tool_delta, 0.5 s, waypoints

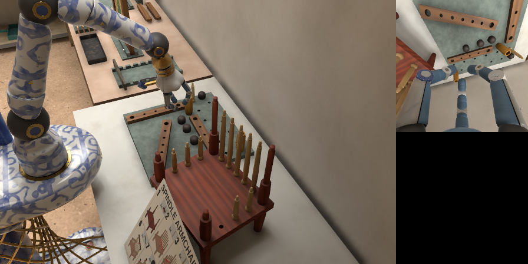R -75 794 1000, 20 97 14, 38 -21 90, 26, tips 0 -21 146, 18 11 147, -18 11 147. Base. Camera 1064, 0 68 73, 100 1 0

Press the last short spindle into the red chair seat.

R563669578499501498499t500500500i500500499m500500500 B500500500
